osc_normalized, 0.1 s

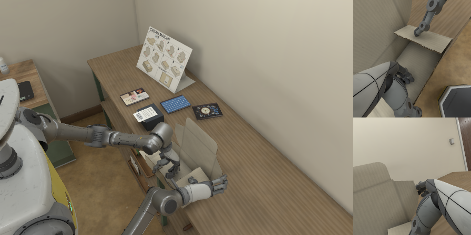R 628 -99 130, 70 49 -52, 67 -69 26, 104, tips 8 -19 127, 26 123 128, 7 120 131, -11 121 127. L 508 70 37, -52 7 -85, -80 32 51, 68, tips 11 -7 134, 24 -90 136, 7 -92 134, -12 -91 131. Base. Camera 215 -528 1056, 37 61 -70, 85 -53 -1

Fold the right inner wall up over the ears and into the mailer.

[0.016, -0.008, -0.010, -0.022, 0.029, -0.047, -1.00, -0.006, -0.024, -0.003, -0.004, 0.014, 0.004, 0.000, 0.024, -0.011, 0.000, 0.024, -0.017, 0.000, 0.000, 0.000, 0.000, 0.000, 0.000, -0.40, 0.000, 0.000, 0.000, 0.000, 0.000, 0.000, 0.000, 0.000, 0.000, 0.000, 0.000, 0.000, 0.000, 0.000, 0.000]
